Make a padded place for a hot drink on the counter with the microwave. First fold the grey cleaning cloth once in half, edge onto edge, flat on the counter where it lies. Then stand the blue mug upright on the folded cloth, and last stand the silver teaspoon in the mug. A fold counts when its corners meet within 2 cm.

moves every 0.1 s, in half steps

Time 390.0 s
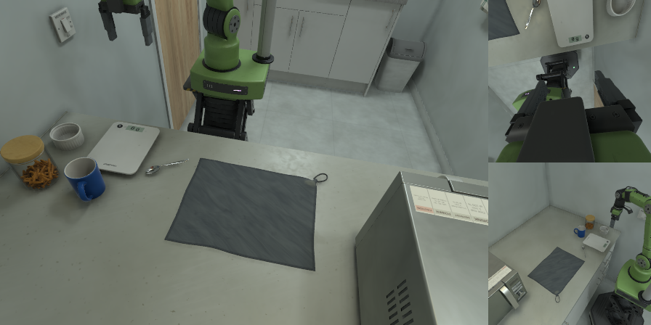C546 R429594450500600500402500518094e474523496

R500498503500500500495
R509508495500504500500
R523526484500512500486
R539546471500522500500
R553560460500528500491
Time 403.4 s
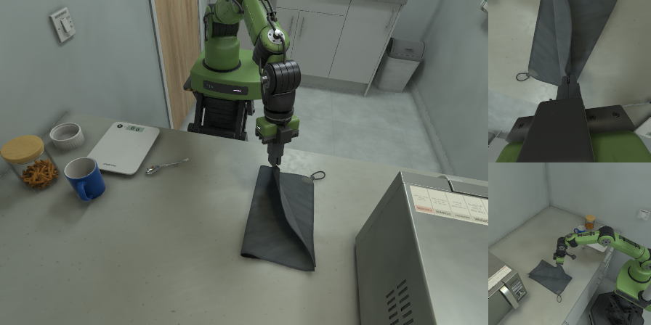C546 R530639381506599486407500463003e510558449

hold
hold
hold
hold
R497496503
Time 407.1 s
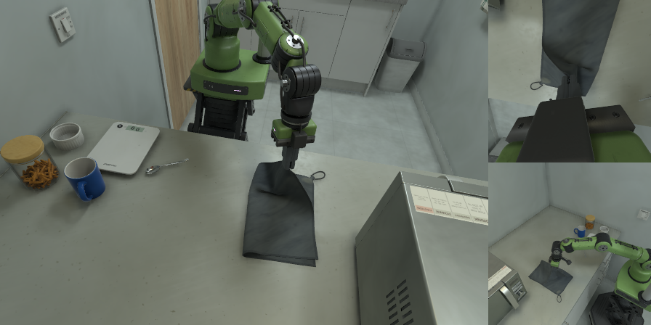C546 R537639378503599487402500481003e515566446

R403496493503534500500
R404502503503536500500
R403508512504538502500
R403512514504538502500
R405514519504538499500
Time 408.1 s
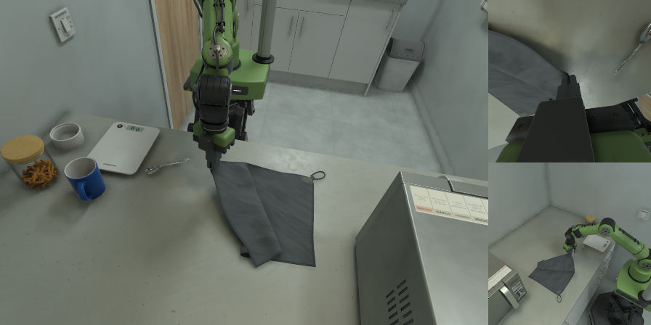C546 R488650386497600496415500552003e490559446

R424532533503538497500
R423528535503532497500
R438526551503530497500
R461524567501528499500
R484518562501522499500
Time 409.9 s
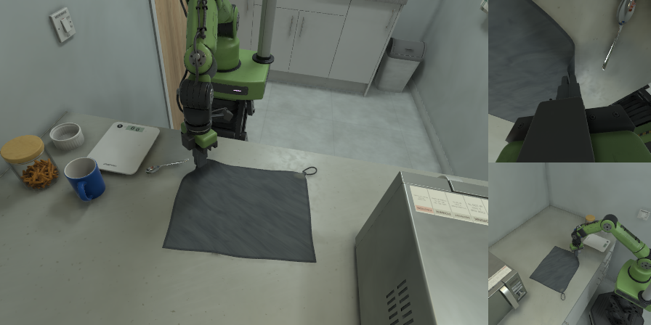C546 R481657393499600499427500568003e483558446

R568474435496466501500
R577470438496464501500
R579470444494462503500
R582470455491460503500
R582470467490456501500
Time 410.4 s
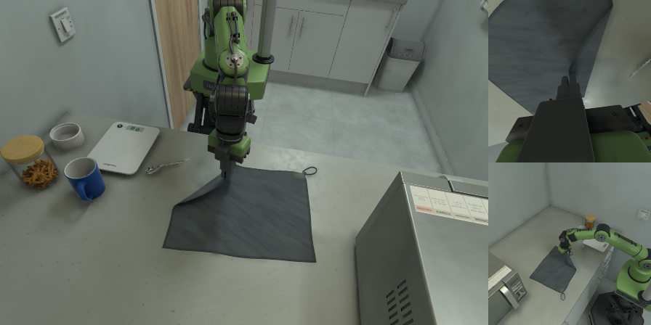C546 R503649377498600494408500539003e497567442

R583468477490456501500
R584470484490456501500
R586474492490456501500
R591476500490456498500
R595476507490456498500
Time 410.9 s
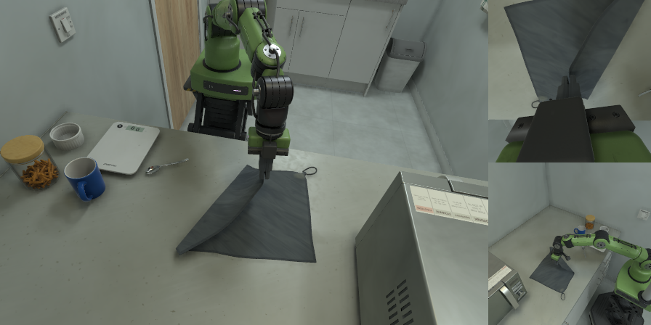C546 R527643373502599485400501498003e509568443

R597480515492456500500
R590486525493458498500
R576490530494462500500
R566494537500468500500
R560498543504476502500
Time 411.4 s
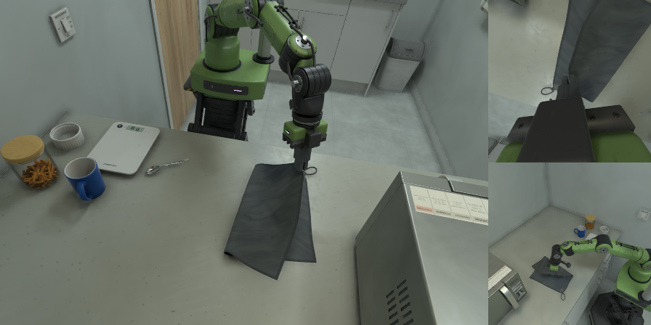C546 R550640379508598482408500461003e519566448

R547500541506484503500
R532500533506488503500
R514498520
R503498509
hold
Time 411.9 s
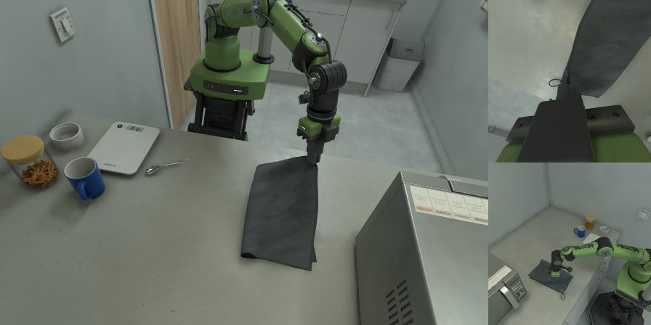C546 R558640386507599486412500453003e523566450

hold
hold
hold
R479496504
R458494502
R442492500
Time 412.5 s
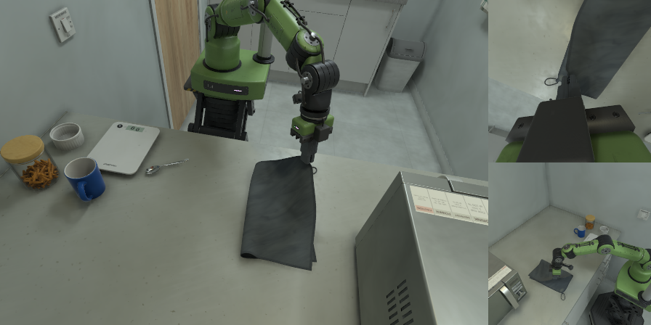C546 R552640386507599486412500453003e521564450

R434492500
R431494500
R434494500
R446492501
R460494502
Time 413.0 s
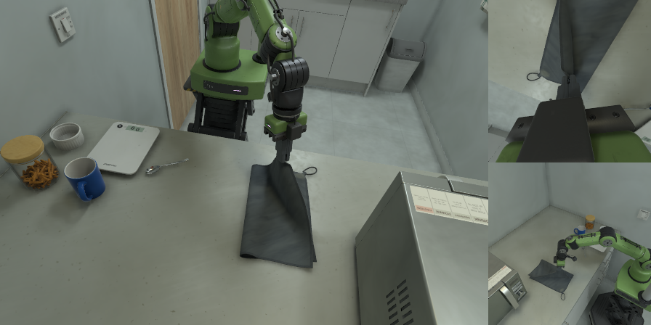C546 R536639385508599486412500453003e512557451

R480496502
hold
hold
hold
hold
R517506512500494500500
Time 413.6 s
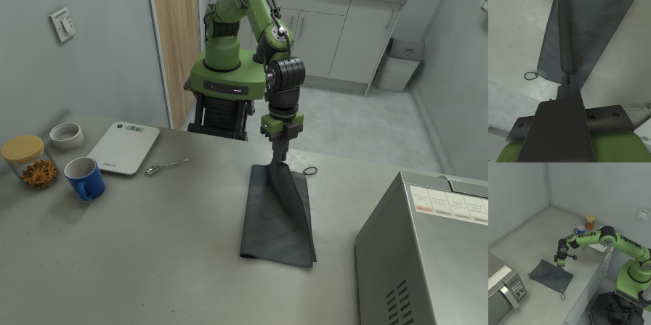C546 R534639385507599486412500453003e511556451

R538516522500490500500
R549526531499488499500
R550534535497486500500
R544540535497486500500
R536546532499488499500
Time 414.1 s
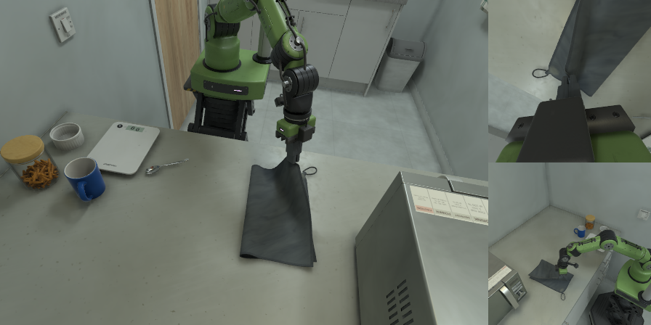C546 R547647392509599486418500443003e518557453

R529546528499490499500
R525544523499490499500e528522501
R525544520499492499500
R525544520500492500500
R521540519500494500500
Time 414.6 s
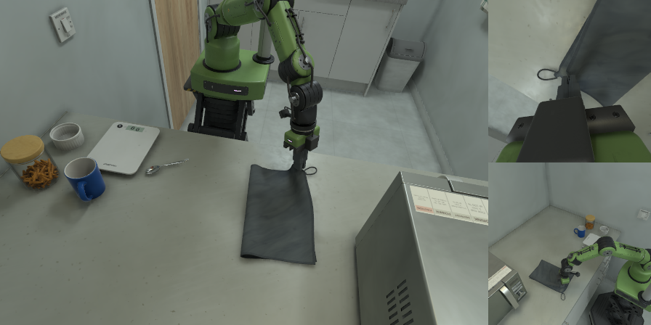C546 R554661398511599487423500436003e525563453

R517532515499496499500
R508516512
R503502506500498500500
hold
hold
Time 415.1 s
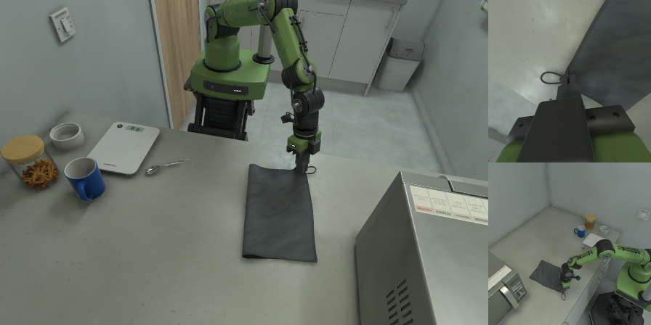C546 R557665400511598487425500434003e527566453

R497496503500500500531
hold
hold
hold
hold
R499498501
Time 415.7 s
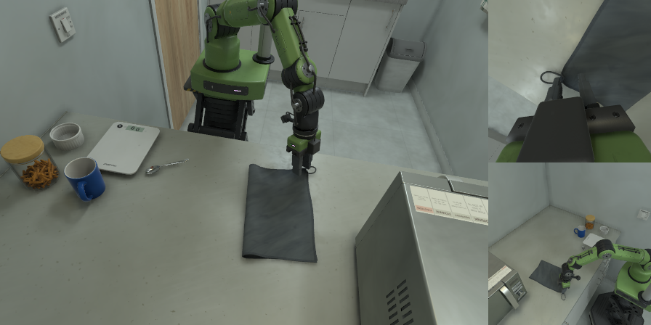C546 R557665400511598487425500434034e527566453

R499494501
R500474503
R500450506
R493432507
R479426507499502499507
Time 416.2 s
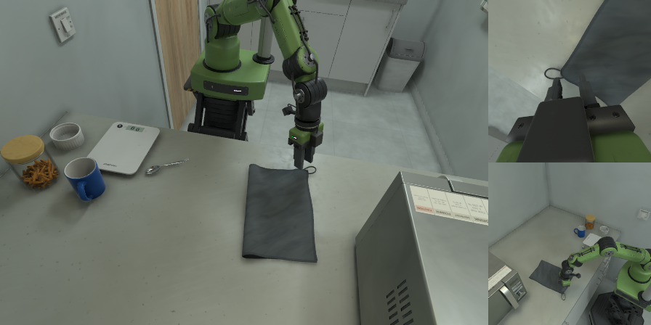C546 R557656400511598487425500434034e526560455

R449446502493510498500
R419470496486520497514
R403484493483524497500
R397488493483524497507
R395488494483524497500
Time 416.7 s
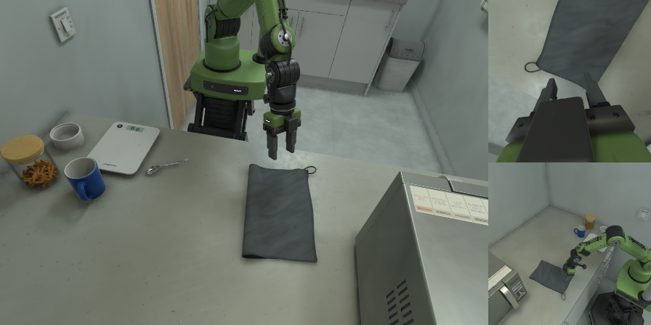C546 R536648399511596473415495448055e516547460

R394488496483522500506
R394488496483522500500
R394490496483524497507
R393488494483524497500
R393488494484522498506
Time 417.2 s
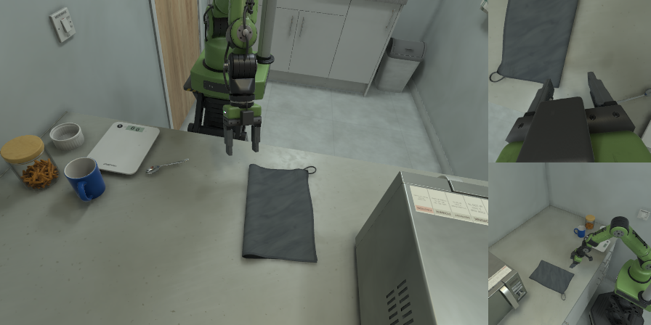C546 R507646397505590456405490470068e505541462

R393488494484522498500
R394490496483522497507
R394488496483524497500
R393488494483524497509
R393490492480526497500
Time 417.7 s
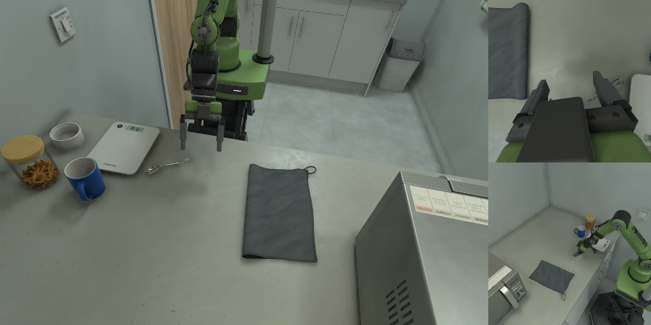C546 R478643394496582443401490492090e492540461

R393492492480528497504e462514483
R393492489482526498500
R393492486483520500500
R393496486487516498500
R394496485489514497500
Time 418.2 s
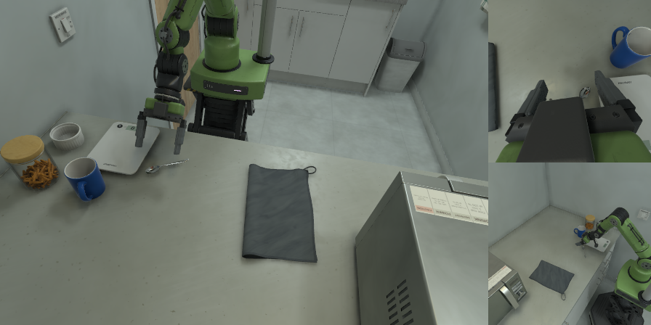C546 R449642390485572433401493515094e479545457

R394498482490514498500
R396500480489514500500
R397502479489514500500
R399502478487516498500
R402502478487516498500
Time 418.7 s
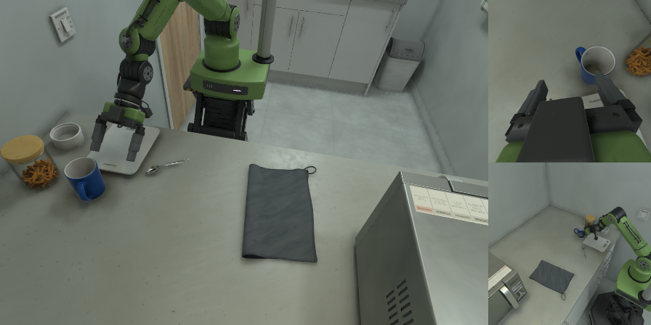C546 R421643384476566428404497529094e464554454

R411500479490514498500
R433500484493510498500
R455500490494508500500
R477498497
hold
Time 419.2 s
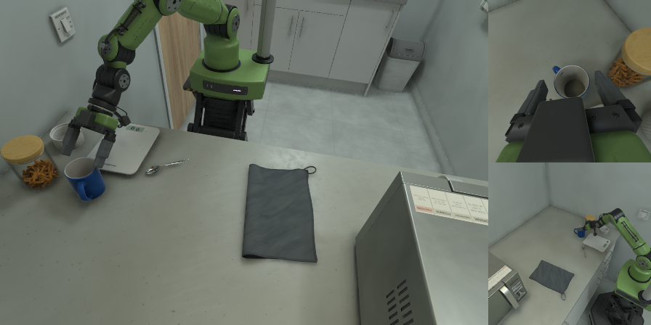C546 R404644380470562427407500537094e455561453

hold
hold
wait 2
R501498501
R503498500
hold
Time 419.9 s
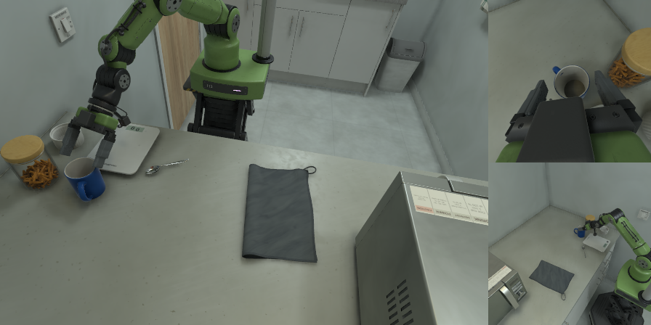C546 R405644380470561427407500537094e456561452

hold
hold
R497514497
R495532491
R492544486
R491544484499500499500
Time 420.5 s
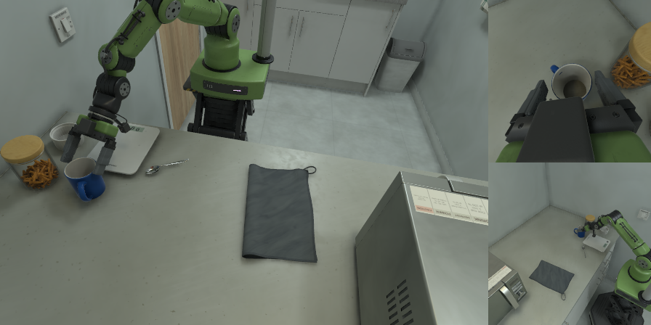C546 R404650378471562427407500537094e454567450

R490538487
R493530490
R497524491
R499520493
R500512497
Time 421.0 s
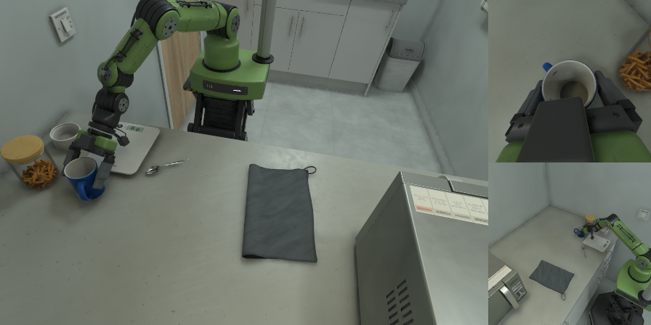C546 R402659374471562427407500537094e451576448

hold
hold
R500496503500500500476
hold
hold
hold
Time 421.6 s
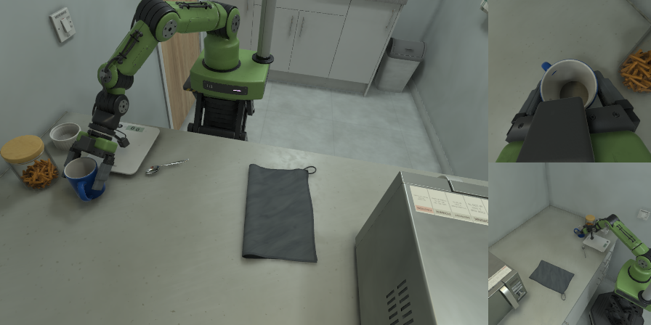C546 R402659374471562427407500537084e451577448

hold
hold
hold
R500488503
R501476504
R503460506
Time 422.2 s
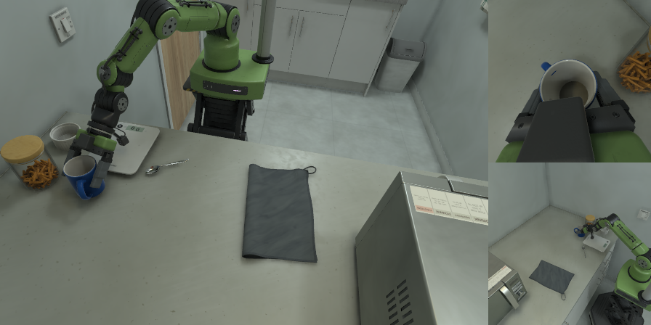C546 R402657374471562427407500537084e451575448

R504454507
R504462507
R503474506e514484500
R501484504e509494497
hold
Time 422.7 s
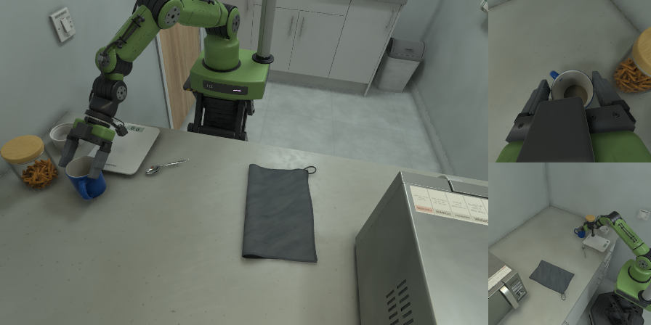C546 R403649375471562427407500537084e454569449

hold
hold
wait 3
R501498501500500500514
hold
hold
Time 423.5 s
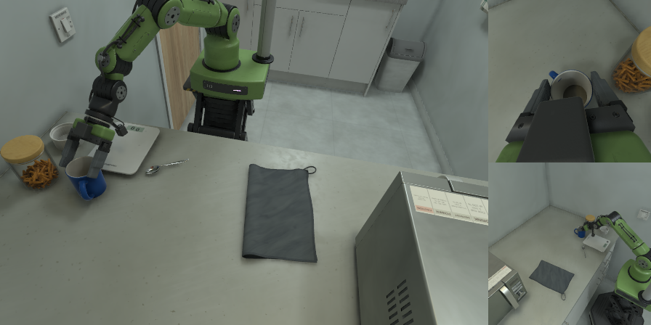C546 R402649375471561427407500537079e454569449

hold
hold
hold
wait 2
R499510501
R500524500
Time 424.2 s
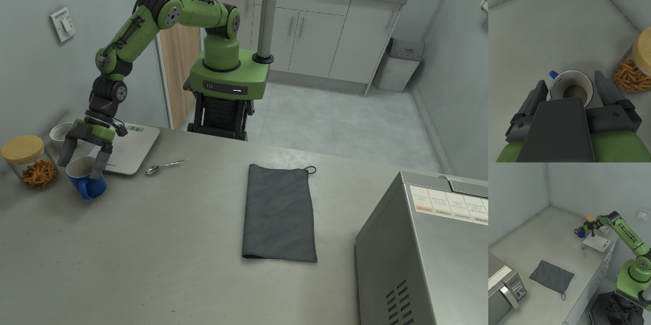C546 R403651375471562427407500537093e453569449

R500532500
R499530499
R499528501
R499522501
R501510501
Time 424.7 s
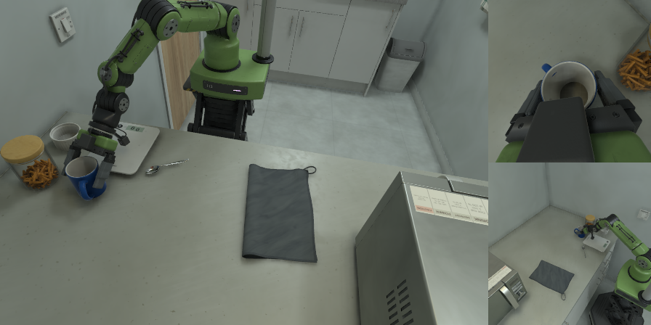C546 R402659375471562427407500537093e452576447

hold
hold
R501498501500500500470
hold
hold
